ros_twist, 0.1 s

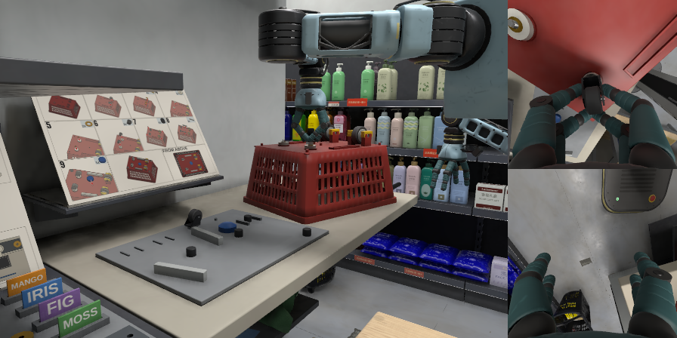R 334 -302 46, 0 0 -100, 0 100 0, 112, tips 19 -66 131, 19 66 131, -19 66 131, -19 -66 131. L 437 216 214, 0 0 -100, -74 -68 0, 19, tips 18 18 130, 19 -17 130, -19 -5 126, -19 5 126. Base. Camera -363 887 303, 84 -51 -17, -52 -85 0

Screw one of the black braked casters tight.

right_twist: {linear: {x: 0.000, y: 0.000, z: 0.000}, angular: {x: 0.00, y: 0.00, z: 0.00}}
right_gripper: {position: 0.112}
right_thumb: {thumb_x: 0.000, thumb_y: 0.000, thumb_z: 0.000}
right_index: {index_x: 0.000, index_y: 0.000, index_z: 0.000}
right_middle: {middle_x: 0.000, middle_y: 0.000, middle_z: 0.000}
right_ring: {ring_x: 0.000, ring_y: 0.000, ring_z: 0.000}
left_twist: {linear: {x: 0.036, y: 0.010, z: 0.004}, angular: {x: 0.01, y: 0.01, z: -1.91}}
left_gripper: {position: 0.004}
left_thumb: {thumb_x: 0.000, thumb_y: 0.000, thumb_z: 0.000}
left_index: {index_x: 0.000, index_y: 0.000, index_z: 0.000}
left_middle: {middle_x: 0.000, middle_y: 0.000, middle_z: 0.000}
left_ring: {ring_x: 0.000, ring_y: 0.000, ring_z: 0.000}
cmd_vel: {linear: {x: 0.000, y: 0.000}, angular: {z: 0.00}}
